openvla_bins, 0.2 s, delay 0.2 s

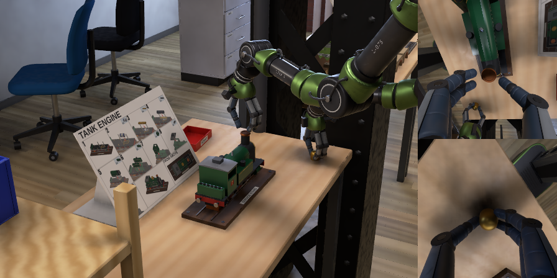R 358 49 1975, 8 95 31, 39 26 -89, 22, tips 0 -20 144, 12 19 146, -12 19 146. L 110 -44 1770, 11 94 33, -68 -17 71, 38, tips 0 29 146, 12 -27 146, -12 -27 146. Base. Camera 1756, -2 -91 -42

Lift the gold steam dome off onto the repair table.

128 127 128 128 128 128 16 128 120 131 128 135 130 128 135 130 128 135 133 128 128 128 77 128 128 128 128 128 128 128 128 128 128 128 128
